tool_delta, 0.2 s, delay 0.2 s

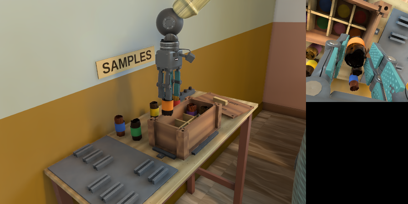R 38 301 770, -4 100 -5, -63 -7 -77, 39. Camera 507, -2 40 92, 100 6 0

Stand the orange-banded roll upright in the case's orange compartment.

R499502508499500503498
